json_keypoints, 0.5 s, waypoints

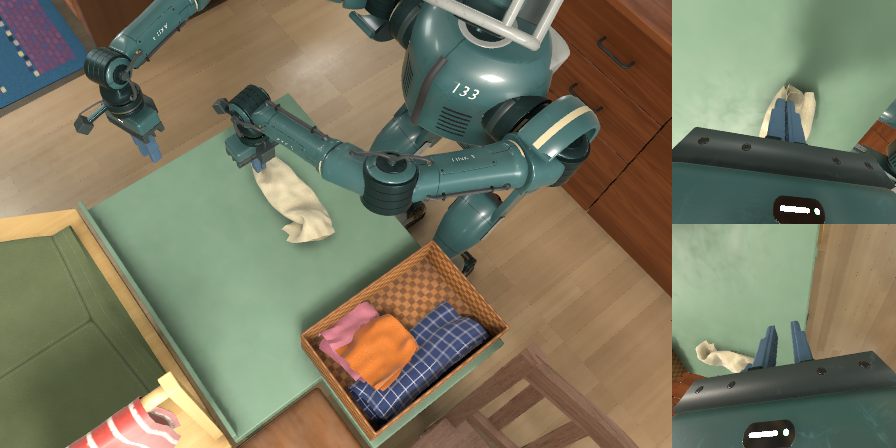R 586 -281 100, 0 26 -97, 24 -94 -25, 20. L 412 -168 33, -1 0 -100, -100 -1 1, 2. Base. Camera 734 437 1212, -28 -31 -91, -79 61 4
{"right": {"points": [586.2, -312.3, 216.1, 581.4, -262.4, 105.2, 591.2, -300.0, 95.2]}, "left": {"points": [413.2, -168.0, 153.3, 401.3, -168.1, 33.4, 423.0, -167.9, 33.2]}, "base": [0.0, 0.0, 0.000]}

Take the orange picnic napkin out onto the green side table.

{"right": {"points": [587.5, -312.3, 216.1, 582.3, -262.5, 105.2, 592.4, -299.9, 95.2]}, "left": {"points": [413.7, -181.8, 146.8, 403.1, -182.2, 26.8, 423.1, -182.0, 26.7]}}
